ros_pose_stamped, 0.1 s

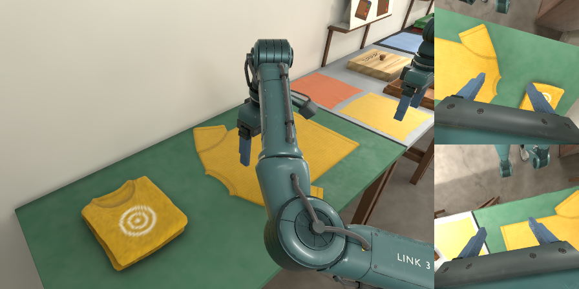R 373 -187 218, 0 0 -100, 0 100 0, 89. L 502 258 234, 0 0 -100, -1 100 0, 89. Base. Camera 181 649 638, 61 -50 -62, -65 -76 -1
right_pose: {position: {x: 0.3733, y: -0.1870, z: 0.2180}, orientation: {x: 0.000, y: -1.000, z: 0.000, w: 0.000}}
right_gripper: {position: 0.0895}
left_pose: {position: {x: 0.5016, y: 0.2580, z: 0.2341}, orientation: {x: -0.003, y: 1.000, z: 0.002, w: 0.002}}
left_gripper: {position: 0.0886}
base: {forward: 0.0000, left: 0.0000, turn_left: 0.000}

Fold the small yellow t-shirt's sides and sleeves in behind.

right_pose: {position: {x: 0.3771, y: -0.1887, z: 0.2140}, orientation: {x: 0.000, y: -1.000, z: 0.001, w: -0.012}}
right_gripper: {position: 0.0495}
left_pose: {position: {x: 0.4959, y: 0.2506, z: 0.2310}, orientation: {x: -0.011, y: 1.000, z: 0.001, w: 0.008}}
left_gripper: {position: 0.0486}
